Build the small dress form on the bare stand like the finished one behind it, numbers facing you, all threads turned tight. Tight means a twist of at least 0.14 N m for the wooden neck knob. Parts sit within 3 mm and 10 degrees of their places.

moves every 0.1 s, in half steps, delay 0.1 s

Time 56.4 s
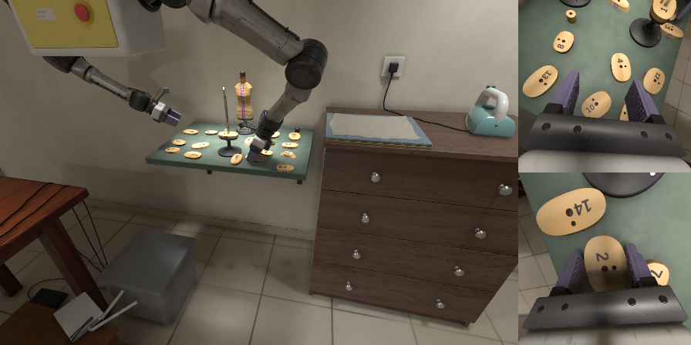C531 R488627498460591512529500596056e530527440 L401600544583556508510500400067e297526539

R506460474
R506478454
R508508450
R508534460e498502492
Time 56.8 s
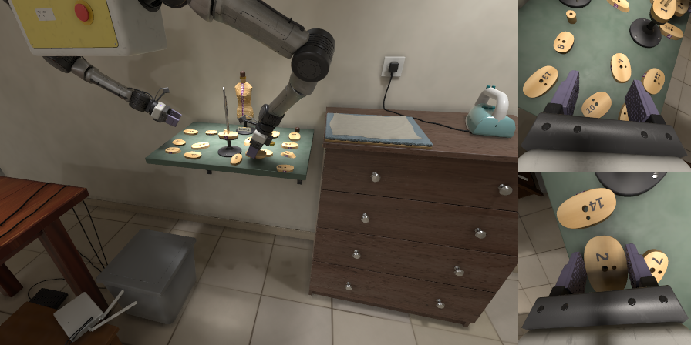C531 R489620493460591512529500596056e534520435 L402600544583556508510500400067e297526539

R506538478
R504528490
R502514496
R500504498
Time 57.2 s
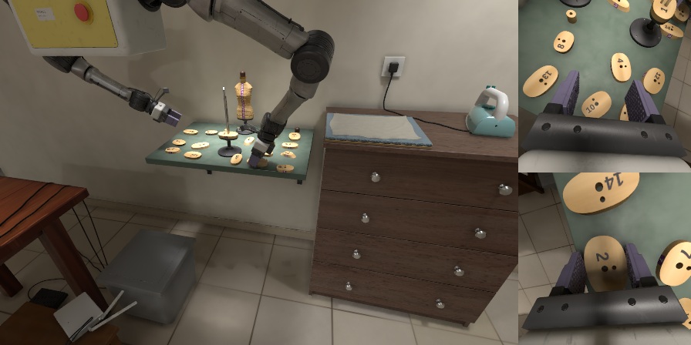C531 R491626487459591512529500596056e533522434 L401600544583556508510500400067e297526539

hold
hold
R500500500500500500510
hold
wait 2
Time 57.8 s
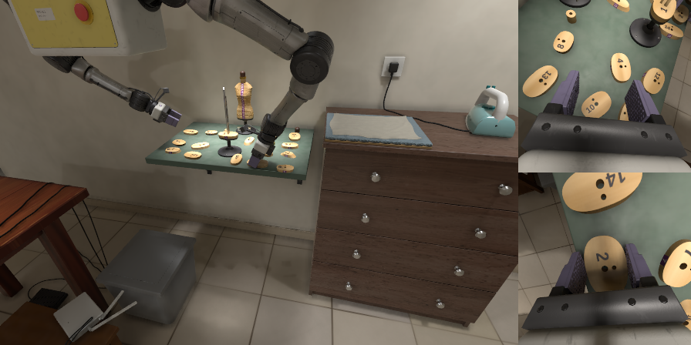C531 R491627487459591512529500596056e533522434 L401600544583556508510500400067e297526539

hold
hold
R500490500
R500470500
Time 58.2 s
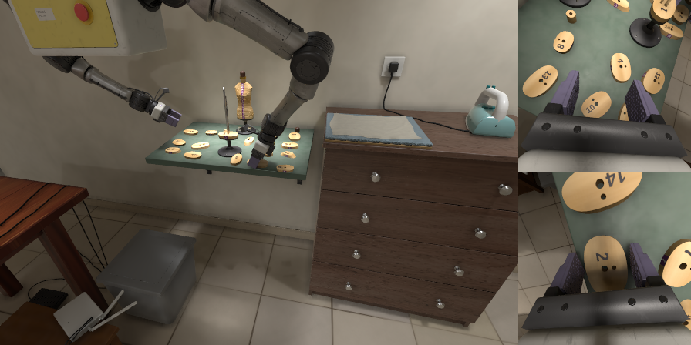C531 R491627487459591512529500596066e533522434 L401600544583556508510500400067e297526539

R500456500
R500454502
R500466500
R500484500
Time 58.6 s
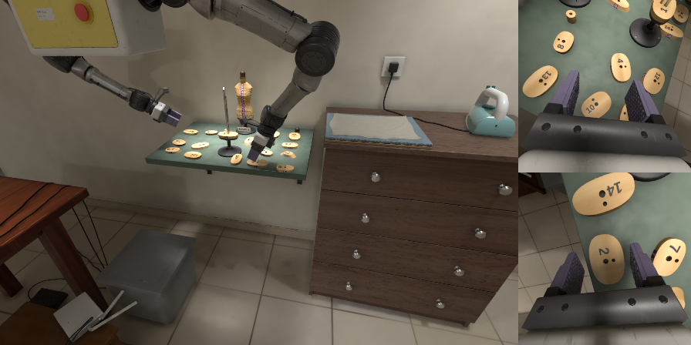C531 R491618487460591512529500596066e536517432 L401600544583556508510500400067e297526539

hold
hold
hold
R504492498502500506505
R510484498504500514500
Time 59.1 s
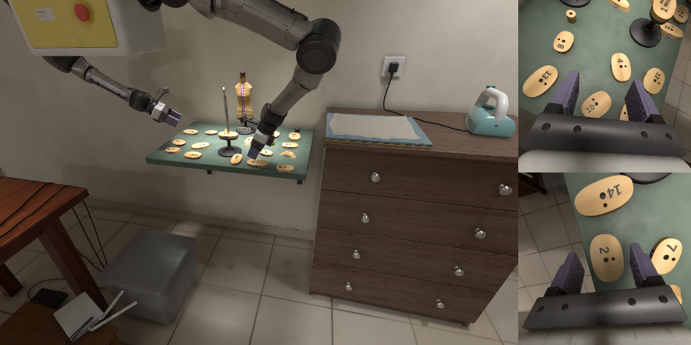C531 R491617487460591512529500596066e536515432 L401600544583556508510500400067e297526539

R512478496506500522500
R508474492508500526500
R504478492508500528500
R500484492508500530500
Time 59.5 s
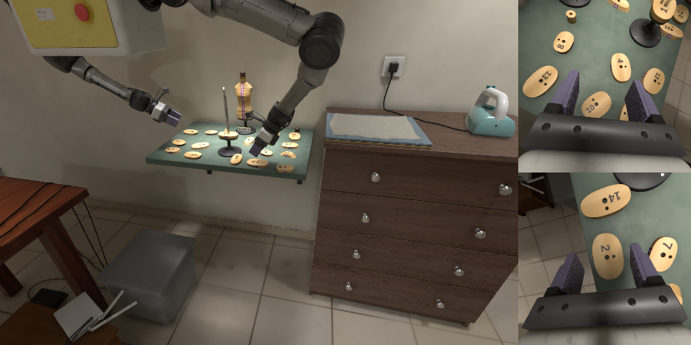C531 R492612486447583516529500596066e537512429 L402600544583556508510500400067e297526539

R502490498510500532500
R504492504510500530500
R506498506508500524500
R504504504506500520500
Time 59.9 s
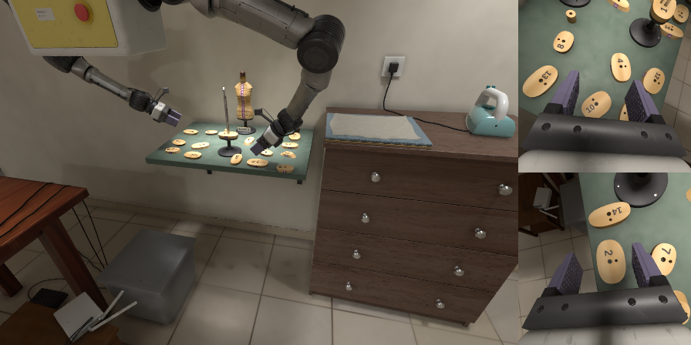C531 R493610485430568521529500596071e536514425 L401600544583556508510500400067e297526539

R502512502504500514500
R500516500502500508500
R498510500
hold
